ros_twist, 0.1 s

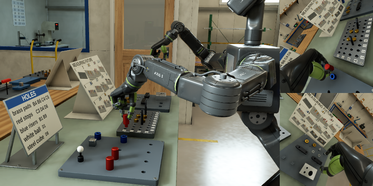R 432 -404 222, 0 0 -100, 100 9 0, 28, tips 15 17 124, 15 76 125, 6 44 75, -10 40 66, -21 39 60. L 487 223 94, -1 0 -100, -78 62 1, 8, tips 15 -31 124, 15 -63 125, 7 -45 63, -10 -42 57, -22 -41 51. Base. Camera 296 1172 399, 14 -96 -22, -99 -15 2

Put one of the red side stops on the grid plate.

right_twist: {linear: {x: 0.000, y: 0.000, z: 0.000}, angular: {x: 0.00, y: 0.00, z: 0.00}}
right_gripper: {position: 0.029}
right_thumb: {thumb_x: 0.000, thumb_y: 0.000, thumb_z: 0.000}
right_index: {index_x: 0.000, index_y: 0.000, index_z: 0.000}
right_middle: {middle_x: 0.000, middle_y: 0.000, middle_z: 0.000}
right_ring: {ring_x: 0.000, ring_y: 0.000, ring_z: 0.000}
right_little: {little_x: 0.000, little_y: 0.000, little_z: 0.000}
left_twist: {linear: {x: -0.004, y: -0.211, z: -0.002}, angular: {x: 0.02, y: 0.01, z: -0.08}}
left_gripper: {position: 0.000}
left_thumb: {thumb_x: 0.000, thumb_y: 0.000, thumb_z: 0.000}
left_index: {index_x: 0.000, index_y: 0.000, index_z: 0.000}
left_middle: {middle_x: 0.000, middle_y: 0.000, middle_z: 0.000}
left_ring: {ring_x: 0.000, ring_y: 0.000, ring_z: 0.000}
left_little: {little_x: 0.000, little_y: 0.000, little_z: 0.000}
cmd_vel: {linear: {x: 0.000, y: 0.000}, angular: {z: 0.00}}
